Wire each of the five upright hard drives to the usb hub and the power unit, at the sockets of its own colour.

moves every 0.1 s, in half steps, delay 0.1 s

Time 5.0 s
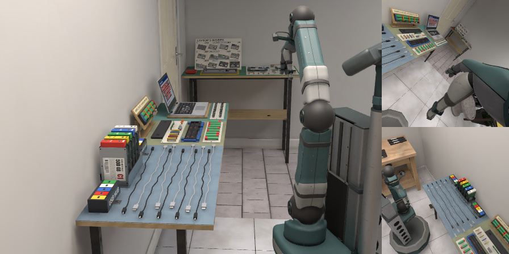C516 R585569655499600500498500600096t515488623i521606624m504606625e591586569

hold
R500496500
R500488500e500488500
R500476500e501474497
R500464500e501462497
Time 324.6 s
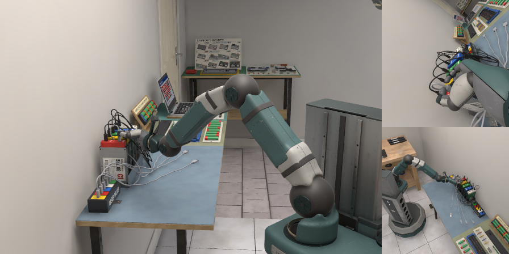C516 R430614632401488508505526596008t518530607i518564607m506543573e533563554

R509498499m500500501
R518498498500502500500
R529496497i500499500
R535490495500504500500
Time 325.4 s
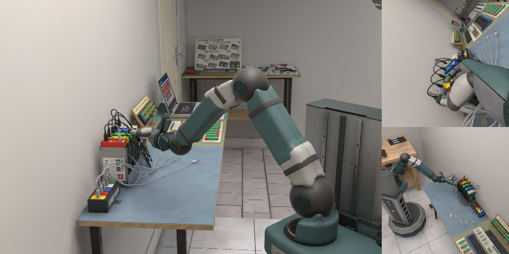C516 R441612631401488512508525596007t518531606i518563608m506543574e540557550

R532508534513506472500t500502499i500498499m500500499
R533510538515506468500t500500501i500500501m500500501
R532510537517504467500
R533510535515502466500
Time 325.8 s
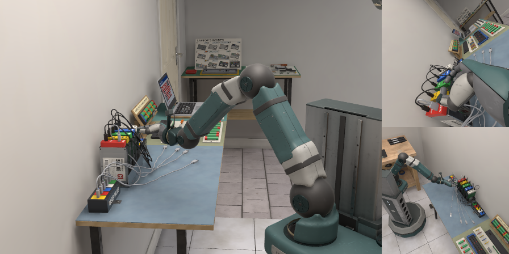C516 R449614637401506516516514598006t518532606i518562607m506543574e544555551

R532508534514502464500
R531508535513500465500
R530508533513500465500
R530508533513498465500
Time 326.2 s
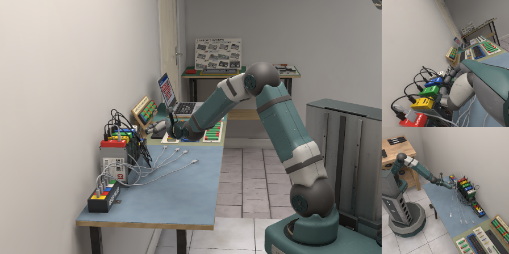C516 R455617645406530519519498598006t518532607i518563608m506543574e547554551

R528508532513498465500
R527508533512496463500
R527508533510494464500
R527506533510494464500
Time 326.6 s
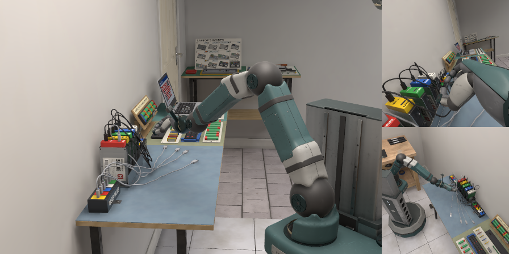C516 R462619652417552521515484598006t518532607i518563608m506543574e549554553

R526508531510492464500
R525508529508492466500
R526508531508490466500
R526508531508490466500
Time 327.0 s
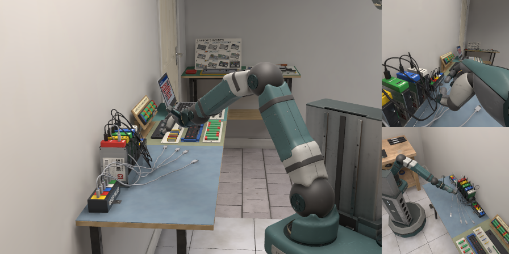C516 R468622659432571521504475597006t518532607i518563608m506543574e550555555

R526510531508488466500
R524510532507488464500
R523512530505486465500
R523514530507486467500
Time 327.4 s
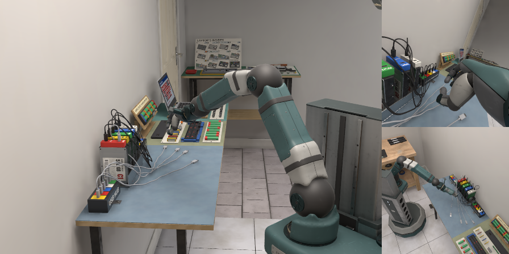C516 R474624665451585520488470595006t518532607i518563608m506543574e550557559

R523518530505484468500
R522520529504484466500
R521524527504482466500
R522526526505482468500
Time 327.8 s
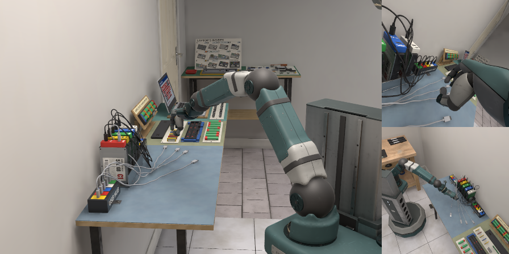C516 R479629672472594519469473591006t518532607i518563608m506543574e549561564

R521530527503480469500
R520532525502480470500
R517538522502478470500
R516540520502478470500
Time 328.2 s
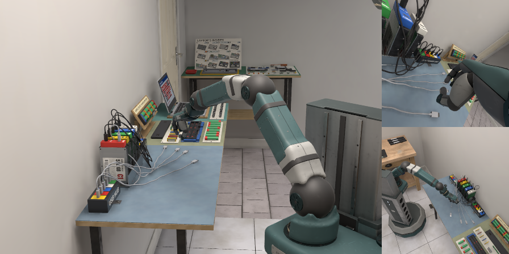C516 R484635677493598518450480584006t518532607i518563608m506543574e547567570

R516544520503476472500
R513546520501476473500
R511542517500480478500
R511536512500484483500
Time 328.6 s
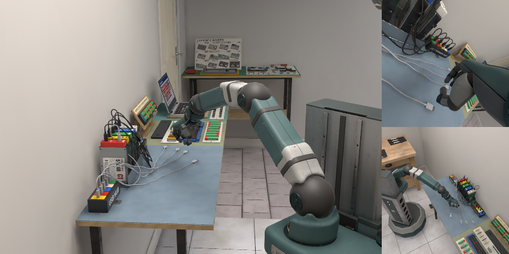C516 R488645682511597520433492574006t518532607i518563608m506543574e545574577

R507524507499490488500
R503514505500494493500
R501506502
hold
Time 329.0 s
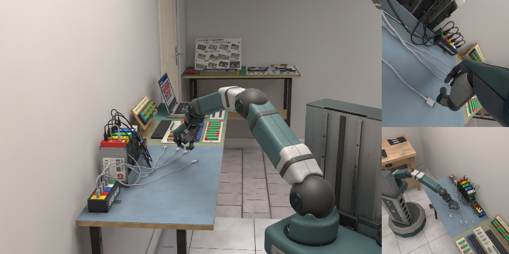C516 R490651684518596521426499568006t518532607i518563608m506543574e544579580

hold
R500500500
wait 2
R510504493498504501500t500499500
R519512489497508502500
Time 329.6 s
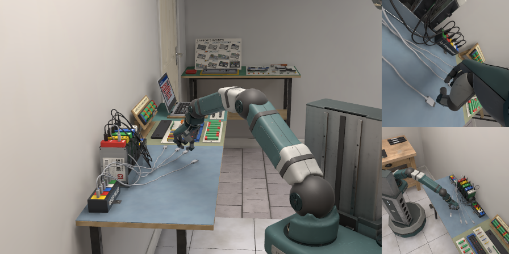C516 R490651684519596521426499567006t518532607i518563608m506543574e544579580

R524526486495508503500
R524540486495508503500
R516544492
R508538497
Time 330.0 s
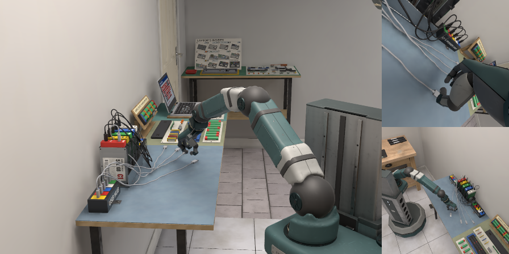C516 R495656681517597517430500572007t518531607i518563608m506543574e546576579

R502532499500500500500
R500528500
R500524500
R500520500
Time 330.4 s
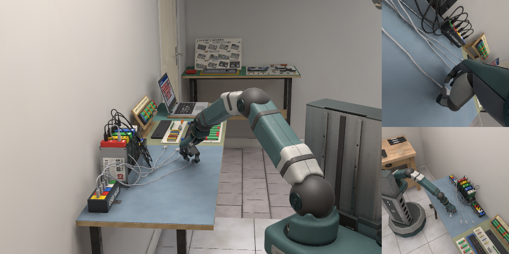C516 R496664681517597517431500572007t518531607i518563608m506543574e545578580

hold
R499506498
Rt500505500i500495500
hold
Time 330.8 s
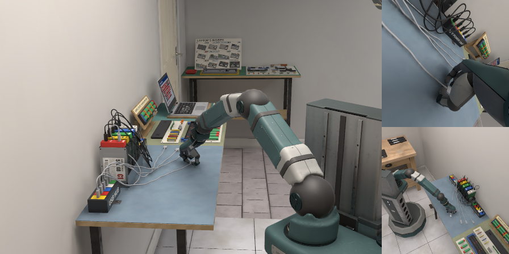C516 R496666681517597517431500572007t518531607i518562607m506543574e545579581

hold
Rt500502500i501495500
hold
Rt500501500i501495501
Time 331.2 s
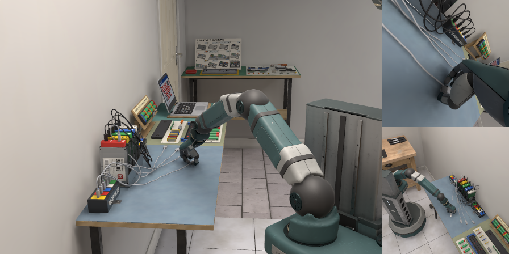C516 R495666681517597517431499572000t518536607i518558608m506543574e545579581

Rt500496500i500495501
Rt500496500i500495500
R503506498i500495500
Rt500502499i500499499m500500499
